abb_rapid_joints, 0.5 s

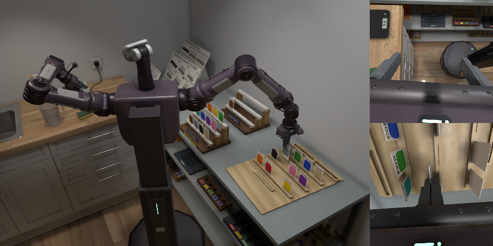R joints 23 137 -98 95 -23 37 48, 14 -690 142, 0 0 -100, -37 93 0, 0. L joints 42 131 -35 117 -54 66 50, 332 380 360, 22 -60 -77, -94 -35 0, 110. Torso joints 779. Base. Camera -1214 -172 1162, 82 0 -57, -3 -100 -5
T_ROB_R: MoveAbsJ [23.1,136.9,-97.6,95.3,-22.6,37.2,48.1], vmax, fine, tool0;
T_ROB_R: g_MoveTo 0.0;
T_ROB_L: MoveAbsJ [42.4,130.6,-35.2,117.4,-53.7,65.5,49.7], vmax, fine, tool0;
T_ROB_L: g_MoveTo 110.0;
Set_torso [778.5];
Set_base [0.0,0.0,0.0];

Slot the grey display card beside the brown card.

T_ROB_R: MoveAbsJ [15.1,136.4,-76.8,99.2,-31.2,37.3,57.8], vmax, fine, tool0;
Set_base [0.1,0.0,0.0];
